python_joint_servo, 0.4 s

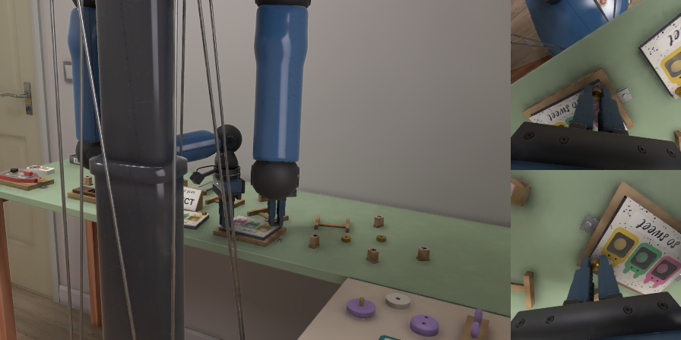R joints -15 -19 118 0 -98 -15, 307 -156 34, 0 1 -100, -50 87 0, 13. L joints -56 -8 109 0 -100 6, 248 -36 35, 0 0 -100, 77 64 0, 13. Torso joints 737. Base. Camera -953 -507 516, 92 30 -25, 32 -95 3
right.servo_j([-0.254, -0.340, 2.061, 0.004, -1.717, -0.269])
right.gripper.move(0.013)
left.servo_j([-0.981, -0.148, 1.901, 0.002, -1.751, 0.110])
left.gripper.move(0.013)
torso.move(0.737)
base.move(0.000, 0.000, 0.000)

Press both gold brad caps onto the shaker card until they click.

right.servo_j([-0.254, -0.339, 2.059, 0.005, -1.717, -0.269])
right.gripper.move(0.045)
left.servo_j([-0.981, -0.148, 1.899, 0.002, -1.750, 0.109])
left.gripper.move(0.045)
